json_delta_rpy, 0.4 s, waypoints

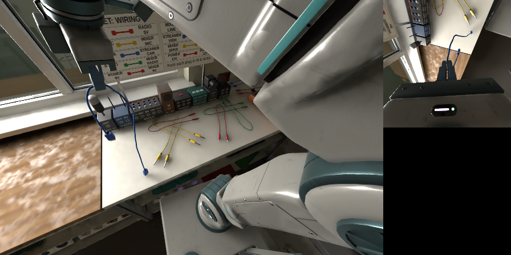R 297 234 406, 27 28 -92, -89 -28 -35, 2. Base. Camera -2 125 548, 62 -21 -75, -32 -95 0

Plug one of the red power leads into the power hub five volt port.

{"arm": {"position": {"x": -14.3, "y": 63.1, "z": -68.2}, "rotation": {"roll": -0.6, "pitch": 4.8, "yaw": -1.3}, "grip": 0.00}, "base": {"forward": 0.1, "left": 0.0, "turn_left": 0.0}}
